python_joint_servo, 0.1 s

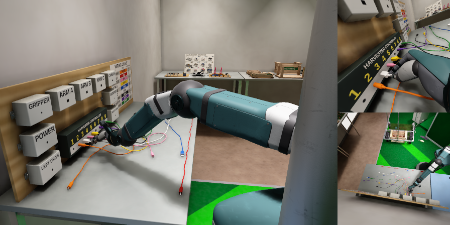R joints -35 76 53 -19 73, 738 524 69, 23 87 -44, 97 -25 0, 0, tips 8 48 122, 17 50 125, 7 46 63. Torso joints 635. Base. Camera -219 334 491, 94 -15 -31, -16 -99 -1
arm.servo_j([-0.617, 1.334, 0.922, -0.324, 1.281])
arm.gripper.move(0.000)
arm.move_thumb(0.008, 0.048, 0.122)
arm.move_index(0.017, 0.050, 0.125)
arm.move_middle(0.007, 0.046, 0.063)
torso.move(0.635)
base.move(0.000, 0.000, 0.000)

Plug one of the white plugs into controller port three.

arm.servo_j([-0.634, 1.357, 0.869, -0.291, 1.279])
arm.move_thumb(0.017, 0.058, 0.118)
arm.move_index(0.019, 0.036, 0.119)
